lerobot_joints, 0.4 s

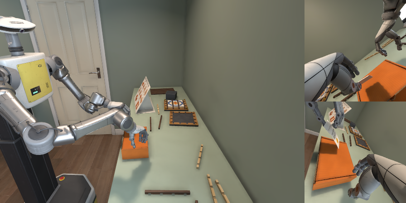R joints 49 35 -51 82 67 -55 -13, 723 -116 918, 0 0 -100, 54 84 0, 48, tips 13 18 134, 25 83 135, 7 83 135, -12 84 131. L joints 20 17 -47 112 -26 -76 57, 613 75 977, 43 2 -90, -90 -1 -43, 22, tips 15 -29 134, 25 -67 135, 6 -68 135, -11 -68 131. Torso joints 836. Base. Camera 874 -924 1524, -7 92 -39, 100 6 -2
{"right_j1.pos": 49.2, "right_j2.pos": 34.9, "right_j3.pos": -50.5, "right_j4.pos": 82.4, "right_j5.pos": 66.9, "right_j6.pos": -55.2, "right_j7.pos": -12.8, "right_grip.pos": 47, "right_thumb_x.pos": 13.3, "right_thumb_y.pos": 18.4, "right_thumb_z.pos": 134.4, "right_index_x.pos": 25.0, "right_index_y.pos": 83.0, "right_index_z.pos": 135.4, "right_middle_x.pos": 6.6, "right_middle_y.pos": 82.9, "right_middle_z.pos": 135.4, "right_ring_x.pos": -11.6, "right_ring_y.pos": 83.5, "right_ring_z.pos": 131.2, "left_j1.pos": 19.6, "left_j2.pos": 17.3, "left_j3.pos": -46.8, "left_j4.pos": 112.3, "left_j5.pos": -25.6, "left_j6.pos": -76.0, "left_j7.pos": 57.4, "left_grip.pos": 21, "left_thumb_x.pos": 15.1, "left_thumb_y.pos": -29.4, "left_thumb_z.pos": 134.3, "left_index_x.pos": 24.9, "left_index_y.pos": -67.5, "left_index_z.pos": 135.4, "left_middle_x.pos": 6.3, "left_middle_y.pos": -67.8, "left_middle_z.pos": 135.0, "left_ring_x.pos": -11.1, "left_ring_y.pos": -68.2, "left_ring_z.pos": 130.9, "t1.pos": 835.5, "forward.pos": 0.0, "left.pos": 0.0, "turn_left.pos": 0.0}

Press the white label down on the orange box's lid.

{"right_j1.pos": 49.2, "right_j2.pos": 35.1, "right_j3.pos": -50.4, "right_j4.pos": 82.1, "right_j5.pos": 67.1, "right_j6.pos": -55.2, "right_j7.pos": -13.0, "right_grip.pos": 47, "right_thumb_x.pos": 13.2, "right_thumb_y.pos": 18.5, "right_thumb_z.pos": 134.4, "right_index_x.pos": 25.0, "right_index_y.pos": 82.9, "right_index_z.pos": 135.4, "right_middle_x.pos": 6.6, "right_middle_y.pos": 82.8, "right_middle_z.pos": 135.3, "right_ring_x.pos": -11.6, "right_ring_y.pos": 83.4, "right_ring_z.pos": 131.2, "left_j1.pos": 25.2, "left_j2.pos": 11.6, "left_j3.pos": -49.5, "left_j4.pos": 100.3, "left_j5.pos": -31.8, "left_j6.pos": -76.2, "left_j7.pos": 65.2, "left_grip.pos": 21, "left_thumb_x.pos": 15.2, "left_thumb_y.pos": -29.7, "left_thumb_z.pos": 134.1, "left_index_x.pos": 24.8, "left_index_y.pos": -68.3, "left_index_z.pos": 135.1, "left_middle_x.pos": 6.3, "left_middle_y.pos": -67.9, "left_middle_z.pos": 135.0, "left_ring_x.pos": -11.0, "left_ring_y.pos": -68.4, "left_ring_z.pos": 130.8, "t1.pos": 835.4, "forward.pos": 0.0, "left.pos": 0.1, "turn_left.pos": 0.0}
